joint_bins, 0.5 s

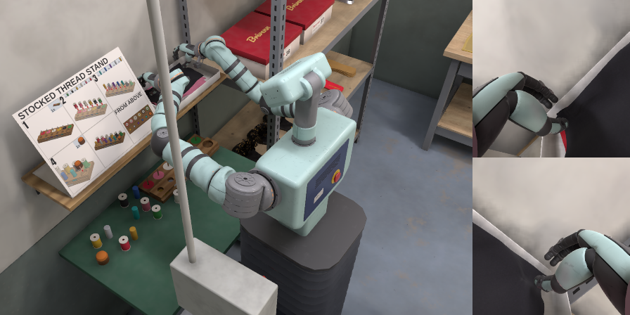R joints 58 18 3 75 35 -78 33, 702 -219 474, 47 9 -88, 88 -1 47, 28, tips 13 19 105, 18 60 105, 3 60 106. L joints 91 20 -70 61 50 -77 95, 681 -20 469, 47 2 -88, -88 -3 -47, 28, tips 13 -19 105, 18 -60 105, 3 -60 105. Torso joints 399. Base. Camera -491 890 1544, 45 -54 -71, -78 -62 -2

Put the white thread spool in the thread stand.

137 129 131 126 132 118 130 88 128 128 128 128 128 128 128 128 128 133 129 134 126 136 124 122 90 128 128 128 128 128 128 128 128 128 128 128 128 128
